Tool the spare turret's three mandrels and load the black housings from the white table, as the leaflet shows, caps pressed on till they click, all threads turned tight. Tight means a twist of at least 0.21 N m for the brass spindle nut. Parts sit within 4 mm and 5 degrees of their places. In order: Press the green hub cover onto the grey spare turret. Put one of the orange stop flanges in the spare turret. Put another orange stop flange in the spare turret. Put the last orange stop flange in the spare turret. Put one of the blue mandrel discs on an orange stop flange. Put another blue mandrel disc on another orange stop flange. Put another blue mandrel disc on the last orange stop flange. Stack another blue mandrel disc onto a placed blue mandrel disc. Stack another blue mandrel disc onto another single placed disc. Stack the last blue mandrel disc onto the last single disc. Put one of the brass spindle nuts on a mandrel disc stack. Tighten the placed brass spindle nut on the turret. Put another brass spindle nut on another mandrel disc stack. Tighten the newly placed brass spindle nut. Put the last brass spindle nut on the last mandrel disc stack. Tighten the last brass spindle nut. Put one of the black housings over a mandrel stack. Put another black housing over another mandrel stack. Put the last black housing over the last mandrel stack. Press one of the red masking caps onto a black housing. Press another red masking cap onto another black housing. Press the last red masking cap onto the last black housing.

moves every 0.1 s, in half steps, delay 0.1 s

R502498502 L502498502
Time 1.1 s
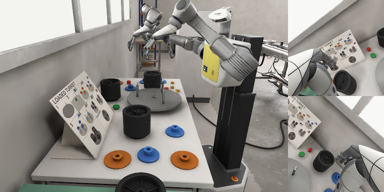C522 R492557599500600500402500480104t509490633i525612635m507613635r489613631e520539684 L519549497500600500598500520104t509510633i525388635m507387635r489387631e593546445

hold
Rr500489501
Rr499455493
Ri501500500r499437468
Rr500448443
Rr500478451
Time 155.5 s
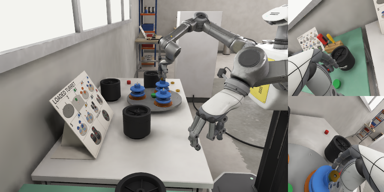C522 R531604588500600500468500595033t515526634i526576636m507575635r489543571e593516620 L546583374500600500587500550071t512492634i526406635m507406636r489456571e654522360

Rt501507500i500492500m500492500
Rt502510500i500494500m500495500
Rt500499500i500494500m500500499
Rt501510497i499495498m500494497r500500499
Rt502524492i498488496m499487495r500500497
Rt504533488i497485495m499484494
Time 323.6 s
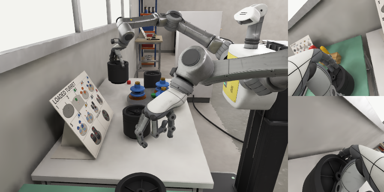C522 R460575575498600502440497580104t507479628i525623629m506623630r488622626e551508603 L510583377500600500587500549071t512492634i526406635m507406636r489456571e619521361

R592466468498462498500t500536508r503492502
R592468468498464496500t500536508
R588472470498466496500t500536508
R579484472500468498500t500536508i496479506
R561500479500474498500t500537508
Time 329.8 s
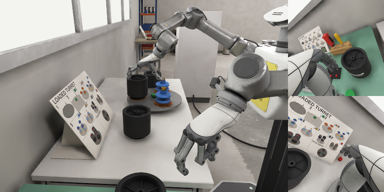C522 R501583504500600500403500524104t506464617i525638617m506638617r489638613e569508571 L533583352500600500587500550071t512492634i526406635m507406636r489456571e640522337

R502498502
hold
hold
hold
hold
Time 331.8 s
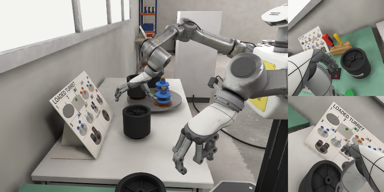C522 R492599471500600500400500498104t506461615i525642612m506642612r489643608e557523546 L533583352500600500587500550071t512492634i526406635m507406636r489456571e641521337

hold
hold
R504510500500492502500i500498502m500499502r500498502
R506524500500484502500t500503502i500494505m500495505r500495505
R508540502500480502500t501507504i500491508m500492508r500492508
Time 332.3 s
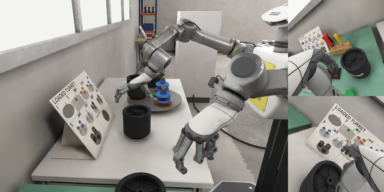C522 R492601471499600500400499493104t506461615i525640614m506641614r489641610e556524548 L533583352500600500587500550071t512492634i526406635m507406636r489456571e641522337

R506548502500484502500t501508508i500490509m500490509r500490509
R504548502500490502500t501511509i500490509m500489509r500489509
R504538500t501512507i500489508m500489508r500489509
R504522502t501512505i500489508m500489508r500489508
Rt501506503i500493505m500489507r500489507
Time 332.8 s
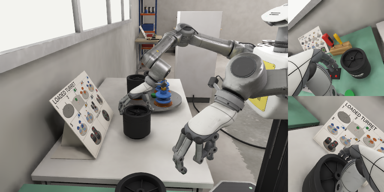C522 R493611471498600500401498484104t507473624i526626627m506626628r489625624e555530549 L533583352500600500587500550071t512492634i526406635m507406636r489456571e641521337

Rt499504504i499496501m500499499r500499500
Rt499502500r500498501
Rt499504501i499495501m500499498r500499500
Rt499509503i499493503m500496502r501499500
Rt499509504i499492504m500495503r501498500
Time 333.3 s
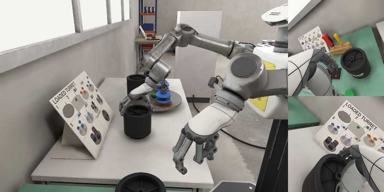C522 R493612471498600500401498484104t507476626i526623628m506624629r489623625e555530549 L533583352500600500587500550071t512492634i526406635m507406636r489456571e641522337

Rt499510504m500496502r501499500
Rt499512504i499492503
R502500502t499513505i498491503m500496501
Rt499514505i498490504m500495501
Rt499515505
Rt499517506i498490504
Rt499517506i498488504m500494501
Rt499518506
Rt499520506i498487504r501498500
Rt499521507m500494502
Rt498522507i498487505m500493502
Rt498523507i498486505r501499500
Rt498525507i498485505m501492502
Rt498525507i498484505
Rt498526507i498483505
Rt498527507m500491502r501498501
Rt498528508i498482506m500490502
R502496502t498529508r501497501
R502476502t498530508i497481506e504488498
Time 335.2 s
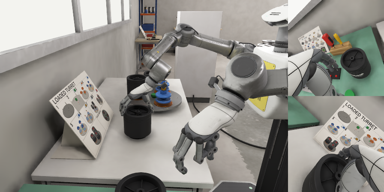C522 R493612471498600500401498485104t507478627i526623629m506623629r489623625e555530549 L533583352500600500587500550071t512492634i526406635m507406636r489456571e641522337

R502450504t498532508i497480506m500489502r501496501e508474500
R507420514500502500500t498533507i497479506
R517402527500506500500t498534507i497478506
R528402547500510500500t498534507m501488502
R537414564500514500500t498534507i497477506m501487502
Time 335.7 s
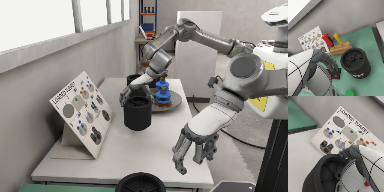C522 R495595474498600500401498487104t508480628i526623629m506624629r489623625e559518555 L533583352500600500587500550071t512492634i526406635m507406636r489456571e641521337

R544434580500518500500t497534507
R550450589500520498500t497534507
R551458595500520498500t497534507r501495502
R551460595500520498500t497534507e547464566
R553462595502522498500t497534507
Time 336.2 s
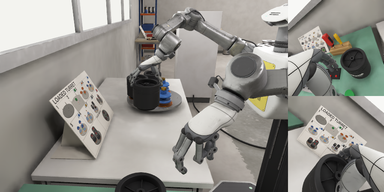C522 R506581495497600499400497504104t508480628i526623628m507624629r489623625e571507574 L533583352500600500587500549071t512492634i526406635m507406636r489456571e641521337

R553462595502522498500t497534507
R553460595502522498500t497534507
R551462597502522498500t497534507
R551462597502522498500t497534507
R553464597500522498500t497534507i496477506e565486561
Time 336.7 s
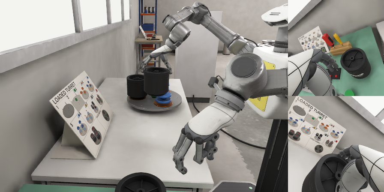C522 R519572519497600500403498523104t508480628i526623628m507624629r489623625e586501592 L533583352500600500587500549071t512492634i526406635m507406636r489456571e641522337

R550472591500520498500t497534507r502494502
R544484578502518498500t497534507
R530506551t497534507
R513522525502504498500t497534507
R504520508t497534507
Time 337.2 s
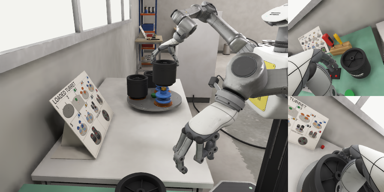C522 R529569538498600500407498536104t508480628i526623629m507624629r489623625e597501602 L533583352500600500587500550071t512492634i526406635m507406636r489456571e641522337

Rt497534507
Rt496534507
Rt496534507
Rt496534507
Rt496534507
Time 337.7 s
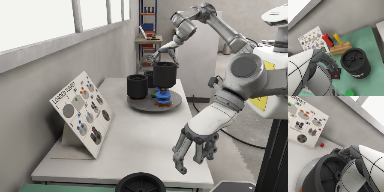C522 R529571538499600501407498536104t508480628i526623629m507624629r489623625e597501603 L533583352500600500587500550071t512492634i526406635m507406636r489456571e641522337

R500510502t496534507
R498530502502502500500t496534507
R498548502t496534507
R498554502t496534507e476512491
R502554502t496534507e478514493
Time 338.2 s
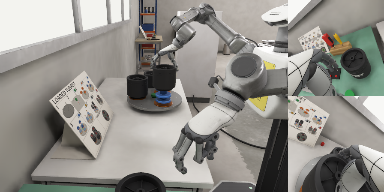C522 R529579538499600502407498537104t508480628i526623629m507624629r489623625e593504601 L533583352500600500587500550071t512492634i526406635m507406636r489456571e641522337

R504550502t496534507e478516493
R504554502t496534507e476520493
R502558502t496534507e474522493
R502556502t496534507
R502542502t496534507
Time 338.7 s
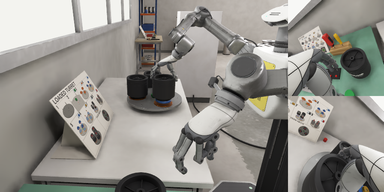C522 R528594538499600502407498537104t508480628i526623629m507624629r489623625e587509600 L533583352500600500587500550071t512492634i526406635m507406636r489456571e641522337

R504526502t496534507
Rt496534507
R504500500t496534507
Rt496534507
Rt496534507
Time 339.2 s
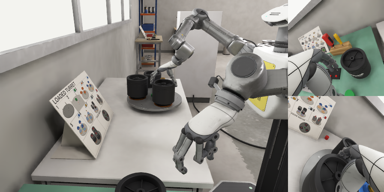C522 R528599538498600502407498537104t508479628i526623629m507624629r489623625e586510599 L533583352500600500587500550071t512492634i526406635m507406636r489456571e641522337

Rt497517505i498489504m500494501r501497501
R502496502t500501500i500500501m500500501r500500501
R502494502t500499500i500501500m500501500r500501500
R502492502i500500499m500501499r500501499
R504488502t500500501m500501498r500501498
R504484502t500499500i500501499m500501498r500501498
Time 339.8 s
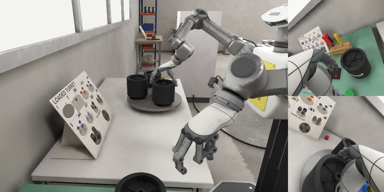C522 R528598538498600502407498537104t507477627i526625627m507626628r489625624e586510599 L533583352500600500587500550071t512492634i526406635m507406636r489456571e641522337

R502472506t499495498i499505496m500505496r500505496
R499454512t499491492i499510491m500508492r500509493
R496452538500506502500t499488490i499511490m500511490r500511491
R490472576500514500500t499487489i499511490m500511490r500510491e542500540
R487494605498520500500i499508492m500509492r500508492e548512548
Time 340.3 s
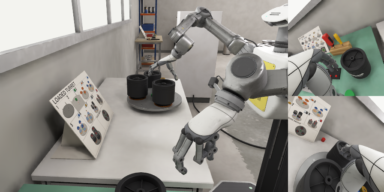C522 R527589546498600502409498541104t506469623i525637616m507638616r489637614e594508605 L533583352500600500587500550071t512492634i526406635m507406636r489456571e641522337

R484502615498522500500m500505496r500506494
R485504613500520500500i500502498
R485504611500520500500t500499499
R485504611500520500500
R485502611500522500500
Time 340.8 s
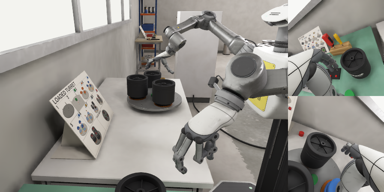C522 R523590575499600500418499557104t506461615i525642611m507643612r489643608e606514617 L533583352500600500587500549071t512492634i526406635m507406636r489456571e641522337

R487504611502522500500e527514521
R485504611502522500500e523512517
R485502611500520500500e519514515
R485502611500520500500e515516515
R485502609500520502500e510514510
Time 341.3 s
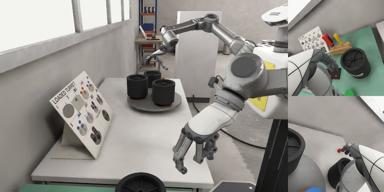C522 R518591604500600500430500572104t506461615i525642611m507643612r489643608e613518623 L533583352500600500587500549071t512492634i526406635m507406636r489456571e641522337

R485504609502522502500
R485506609502522502500
R485510605500520500500
R488520584500516500500
R494534548
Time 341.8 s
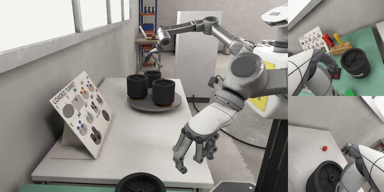C522 R514594631501600499444501583104t506461615i525642611m507643612r489643608e613523624 L533583352500600500587500549071t512492634i526406635m507406636r489456571e641522337

R499534518502504502500
hold
hold
hold
hold
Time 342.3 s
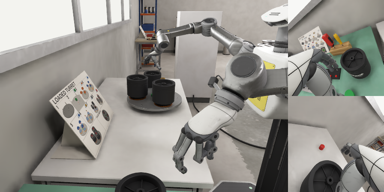C522 R514599634500600500446500584104t506461615i525642611m507643612r489643608e612524625 L533583352500600500587500550071t512492634i526406635m507406636r489456571e641522337

hold
hold
R500498498
hold
R502498498
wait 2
R502508500502508502500t500501501i500499502m500498502r500499502
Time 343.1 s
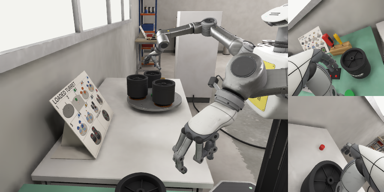C522 R514599633500600500446500584104t506461615i525642611m507643612r489643608e612524624 L533583352500600500587500550071t512492634i526406635m507406636r489456571e641522337

R502522500502516502500t501505503i500495505m500494505r500495505
R500538500502516502500t501508507i500492508m500491508r500492508
R500548502502514500500t501511509i500490509m500490509r500490509e467508488
R502548502502510500500t501512508i500489509m500490509r500489509
R502538500t501511506i500489509m500489509r500489509
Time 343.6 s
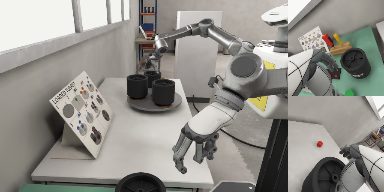C522 R513609634499600502456498590104t507473624i525631623m507631624r489631619e606526623 L533583352500600500587500550071t512492634i526406635m507406636r489456571e641522337

R504524500t501508504i500489508m500489508r500489508
R504508500t500501502i500489507m500489507r500489507
Rt499501501i500496501m500498500r500498501
Rt499504501r500498501
Rt500508504i499495502m500497500r500499500
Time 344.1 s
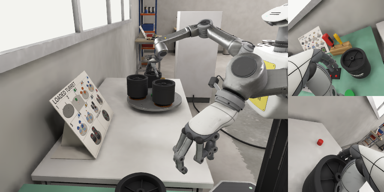C522 R514612633499600502457498590104t507475626i525623628m507624629r488623626e605527623 L533583352500600500587500550071t512492634i526406635m507406636r489456571e641522337

Rt500510505r501499500
Rt500511505i499493503m500495502
Rt500513505
Rt500514505m500495501
Rt500515505i499493503
Rt500516506i499492503
Rt500516506i498491503m500494501
Rt499517506i498490503
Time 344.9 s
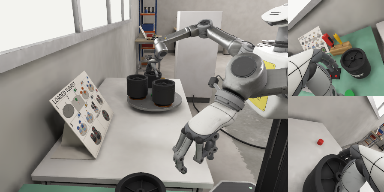C522 R514612633499600502456498590104t507477627i525622629m507623630r489623626e605527623 L533583352500600500587500550071t512492634i526406635m507406636r489456571e641522337

Rt500519506m500493501
Rt500520507i498490504r500498501
Rt500521507i498489504
Rt499522507i498488504m500492502
Rt500523507i498487504r501497501
Rt499524507i498487504m500491502
Rt499525508i498486505r501496501
Rt499526508m500490502
Rt499527508i498485505
Rt499529508i498484505r501497501
Rt499530508m500489502
R502496502t499531508i498483505
R502476502t499532508i498482505r501496501
R504448500t499533508i498481505m501488502
R506414490500498500500t499534508i497481505m501487502
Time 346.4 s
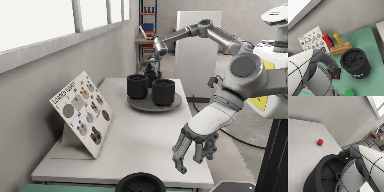C522 R513607634499600502457498590104t507478627i525622629m506623630r489623626e607525623 L533583353500600500587500549071t512492634i526406635m507406636r489456571e641522337

R511394481500496500500t499535508i497480505
R514390463500492500500t499536508
R520398449500490500500t499536508i497479506m500486503r501495501e526466495
R523410433500486500500t499536508e524468495
R530422419500482498500t499536508e522472495
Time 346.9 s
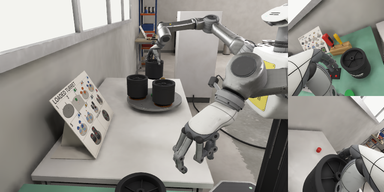C522 R517582623498600502450497586104t507479628i525622629m506623630r489623625e615517623 L533583352500600500587500550071t512492634i526406635m507406636r489456571e641522337

R535438408500480498500t499536508r501496501
R537450402500478498500t499536508
R539456398498478498500t499536508
R539460398498478498500t499536508
R537470402500478498500t499536508
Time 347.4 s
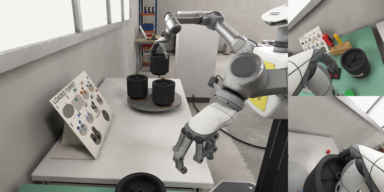C522 R526569598498600502434497575104t507479628i525622629m506624630r489624625e620513622 L533583352500600500587500550071t512492634i526406635m507406636r489456571e641522337

R532482411500480498500t499536508e495480488
R523504441498486498500t499535508e492488490
R511522473t499535508e490498496
R504520492t499535508
R502508500t499535508
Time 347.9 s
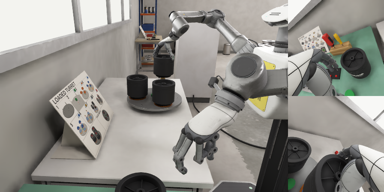C522 R530571585499600502427498569104t507479628i525622629m506624630r489624625e619511621 L533583352500600500587500550071t512492634i526406635m507406636r489456571e641522337

Rt498535508
Rt498535508
Rt498535508
Rt498535508m501486503
R500510500t498535508
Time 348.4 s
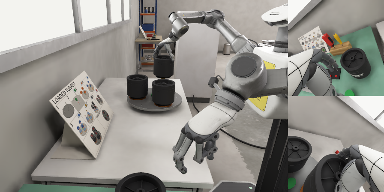C522 R531571585499600501427498568104t507479628i525622629m507624630r489624625e619511621 L533583352500600500587500550071t512492634i526406635m507406636r489456571e641522337

R496530502t498535508i496479506
R496546502t498535508m501486502
R498554502t498535508
R502554502t498535508
R504550500t498535508r502495502
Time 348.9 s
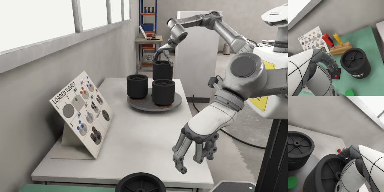C522 R529583585499600501427499568104t507479628i525623629m507624630r489624625e615514621 L533583352500600500587500550071t512492634i526406635m507406636r489456571e641522337

R504552500t498535508
R502558500t498535508e480510497
R502556500t498535508r501494502e478508495
R502542500t498535507e482508497
R504526500t498535507e488506497
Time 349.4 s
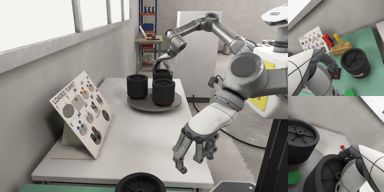C522 R529597585499600501427499569104t507479628i525623629m507624630r489624625e611517621 L533583352500600500587500550071t512492634i526406635m507406636r489456571e641522337

Rt498535507
Rt498534508
Rt497534508
Rt497534508
Rt498517505i498489503m501493501r501497501
R502496500t500501500i500501500m500501500r500501500
R502494500t500501500
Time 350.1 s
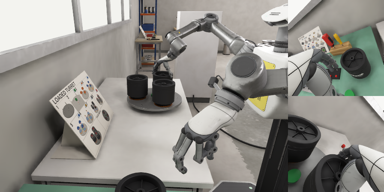C522 R530599585499600501427498569104t507478627i525623628m507624629r489624625e611517621 L533583352500600500587500550071t512492634i526406635m507406636r489456571e641522337

R502490500t500499500i500501499m500501499r500501499
R502488500r500501499
R502486500t500499500i500501499m500501499r500501498
R502476502t499495497i500505496m500505495r500505496
R502462502t499492493i500509492m500510491r500508494
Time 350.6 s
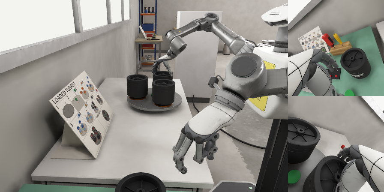C522 R529595585499600501427498568104t507476627i525626627m507627627r489627623e612516621 L533583352500600500587500550071t512492634i526406635m507406636r489456571e641522337

R502456500t499488490i500511490m500510490r500508493
R502458500t499487491m500507493r500508493
R502470500t499491492m500503497
hold
R502496502t500500499
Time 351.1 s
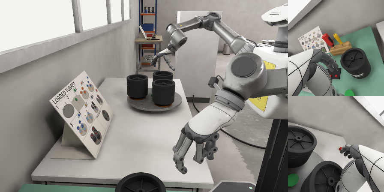C522 R529587585499600501427498569104t506464617i525637617m507637617r489638614e614515621 L533583352500600500587500550071t512492634i526406635m507406636r489456571e641522337

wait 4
R504498500
hold
hold
hold
Ri500499501
Rt500505505i500494507m500497504r499491504
Rt501513510i500487512m500489510r498452509
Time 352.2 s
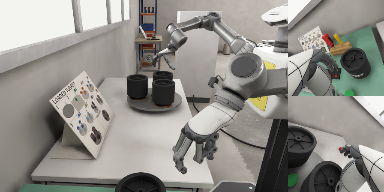C522 R530587585499600501427498568104t506465618i525635619m507637618r489636615e614515621 L533583352500600500587500550071t512492634i526406635m507406636r489456571e641522337

Rt502521514i500481515m500481515r499417485
Rt502518510i500482511m500480513r501423457
Rt502513506i500487506m500486508r500459453
Rr501489474
Rr501499493
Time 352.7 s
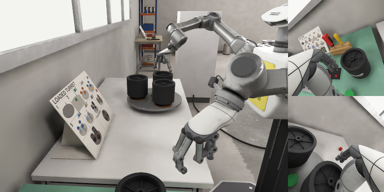C522 R530587585499600501427498569104t509489633i525610636m506614635r489544575e614515621 L533583352500600500587500550071t512492634i526406635m507406636r489456571e641522337

Rr501500497
R504488506498498500500t500503501i501500500m500496500
R507468516498496500500t501506501i501497500m500493500
R514470539500490500500t501509500i500494499m500490500
R525496567500482500500t502510500i500495499m500490500
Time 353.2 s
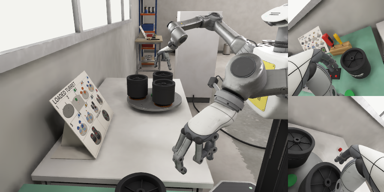C522 R531583589499600501425499566092t510497634i526603637m506606635r490544572e620516624 L533583352500600500587500549071t512492634i526406635m507406636r489456571e641522337

R530524588500476500500t502509500i500497498m500489500
R531538596498474500500t502509500i500496499m500489500
R530544594498474500500t501504500i500493500m500495500
R528550587500476500500t501504500i500496500m500495500
R526560577500478500500t501504500i500496500
